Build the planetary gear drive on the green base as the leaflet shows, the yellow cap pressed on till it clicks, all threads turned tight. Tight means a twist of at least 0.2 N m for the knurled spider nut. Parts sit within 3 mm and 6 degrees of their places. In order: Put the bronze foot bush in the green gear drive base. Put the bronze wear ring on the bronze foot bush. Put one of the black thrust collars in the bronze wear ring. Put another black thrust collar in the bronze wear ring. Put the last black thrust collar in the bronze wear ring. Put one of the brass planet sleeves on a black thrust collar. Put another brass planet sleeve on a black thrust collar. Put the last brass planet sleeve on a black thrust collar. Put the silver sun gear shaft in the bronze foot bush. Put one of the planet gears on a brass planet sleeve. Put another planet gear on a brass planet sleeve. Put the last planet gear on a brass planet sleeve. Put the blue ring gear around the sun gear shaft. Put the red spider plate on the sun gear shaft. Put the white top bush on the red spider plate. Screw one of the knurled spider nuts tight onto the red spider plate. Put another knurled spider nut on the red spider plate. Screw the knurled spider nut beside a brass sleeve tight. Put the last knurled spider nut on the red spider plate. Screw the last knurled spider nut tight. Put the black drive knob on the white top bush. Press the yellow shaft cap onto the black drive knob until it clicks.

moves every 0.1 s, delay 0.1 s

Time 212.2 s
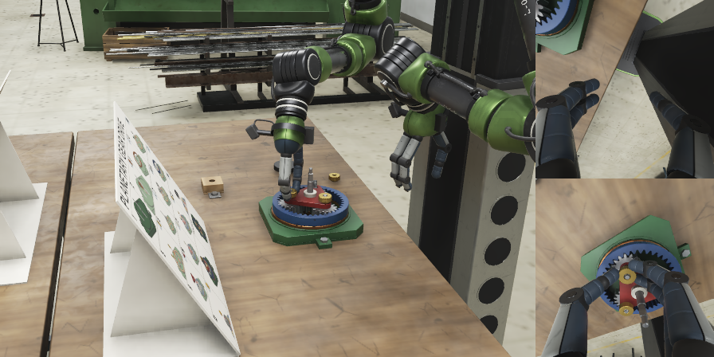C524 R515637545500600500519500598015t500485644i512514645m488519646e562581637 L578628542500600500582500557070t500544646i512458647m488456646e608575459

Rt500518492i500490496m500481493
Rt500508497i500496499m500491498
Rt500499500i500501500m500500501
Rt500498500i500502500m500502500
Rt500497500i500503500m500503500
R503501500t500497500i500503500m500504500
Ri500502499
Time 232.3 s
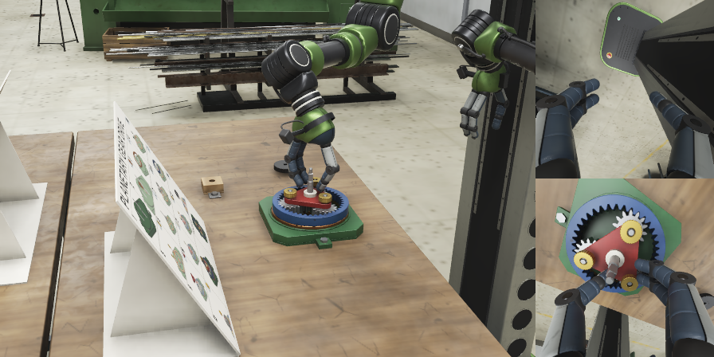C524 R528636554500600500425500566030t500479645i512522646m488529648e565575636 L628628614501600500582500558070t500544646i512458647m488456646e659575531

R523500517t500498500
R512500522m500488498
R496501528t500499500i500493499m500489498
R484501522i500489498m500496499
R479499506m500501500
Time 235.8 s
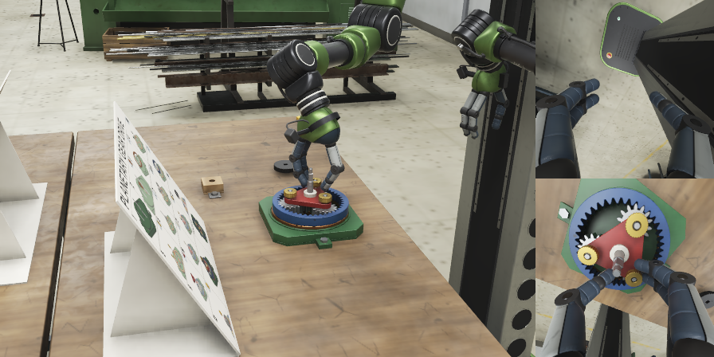C524 R531636555499600500425500566032t500478645i512524647m488531648e567577638 L628628614501600500582500558070t500544646i512458647m488456646e659575531

R506500525m500487498
R491501528i500491499m500490498
R481501517i500490498m500498499
R479500500i500496499m500502500
R481500488i500499500
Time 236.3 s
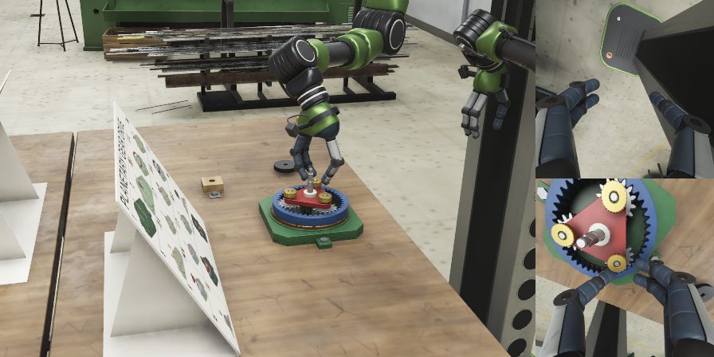C524 R529636562500600500425500566029t500474645i512521646m488520646e567579643 L629628614500600500582500558070t500544646i512458647m488456646e660575531

R480499483t500503500i500501500
R492500480t500507499
R510500478t500509499i500501500
R523499487
R525498500t500501500
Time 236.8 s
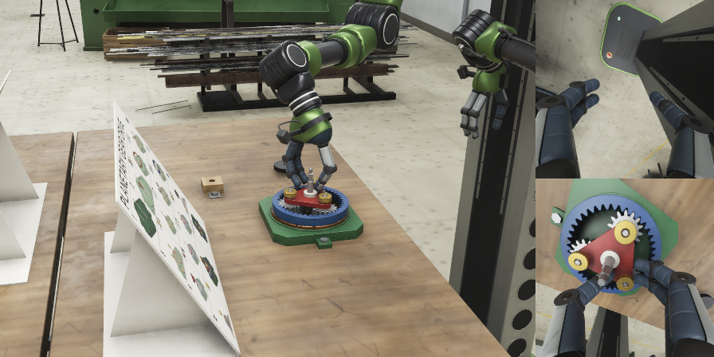C524 R528636554500600500425500566028t500479645i512522646m488526647e565575636 L628628614501600500582499558070t500544646i512458647m488456646e660575531

R523499513t500498500
R520500519m500490498
R506500524i500498500m500488498
R490500528i500491499m500491498
R481500517i500490498m500499500
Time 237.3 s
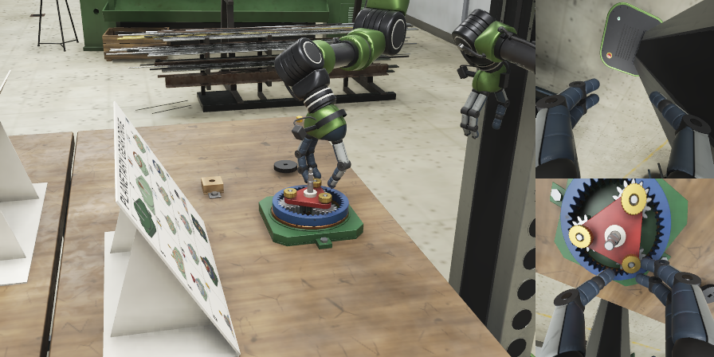C524 R532636561500600500425500566028t500477645i512525647m488520646e569580643 L628628614500600500582500558070t500544646i512458647m488456646e659575531

R479500500i500496499
R481500488i500499500m500503501
R480499483i500501500
R493500479t500508499m500501500
R510500477t500509499i500501500
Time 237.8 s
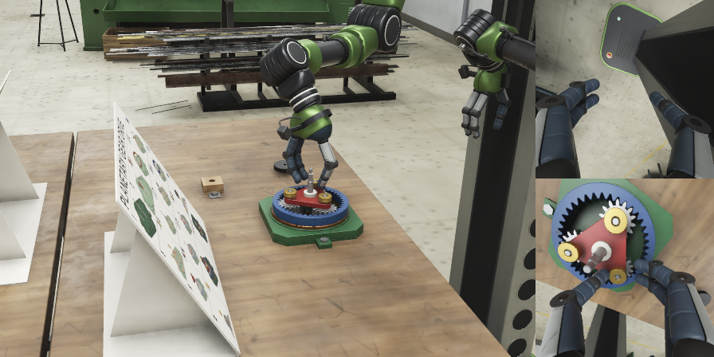C524 R525636557500600500425500566031t500474646i512521646m488522647e563575638 L629628614500600500582500558070t500544646i512458647m488456646e660575531

R523500486t500506499
R525498500t500501500
R523499513t500499500
R520500520t500498500m500489498
R506500525m500487498
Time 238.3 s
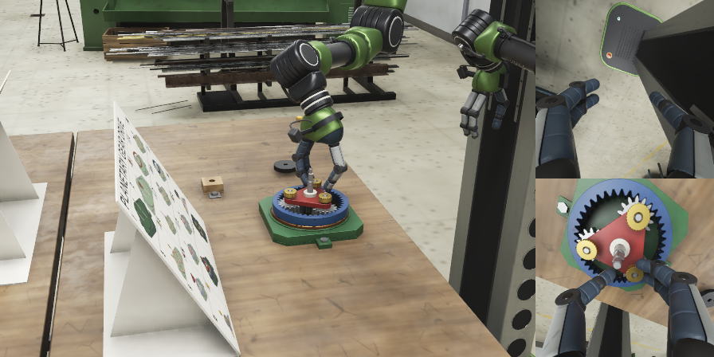C524 R532636556499600500425500566033t500478645i512530648m488527648e568578640 L628628614500600500582500558070t500544646i512458647m488456646e659575531

R491501528i500491499m500490498
R481500517i500490498m500498499
R479500500i500496499m500502500
R481500488i500499500
R480499483i500501501
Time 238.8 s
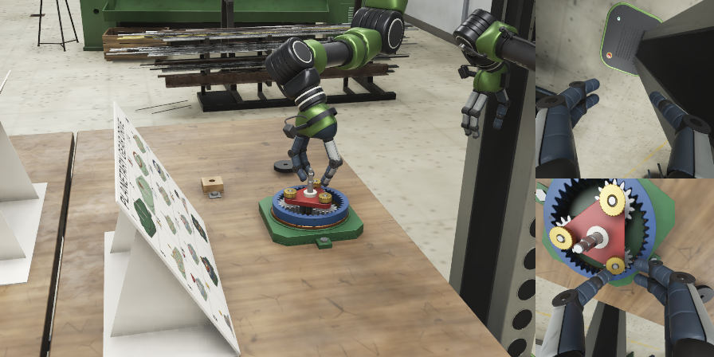C524 R528636561500600500425501566033t500471646i512521646m488521646e566578641 L629628614500600500581500558070t500544646i512458647m488456646e660575531

R492500479t500507499
R510500477t500509499i500501500
R523499486t500506499
R525498500t500502500
R519499507t500499500
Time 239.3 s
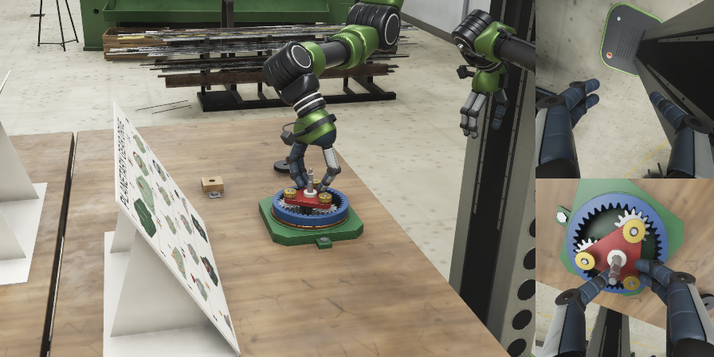C524 R529636554499600500425500566030t500479645i512522647m488531648e566576637 L628628614501600500582500558070t500544646i512458647m488456646e659575531

R513500507t500498500m500489498
Rm500487498
Ri500497499m500485497
Rm500483496
Ri500496499m500481496
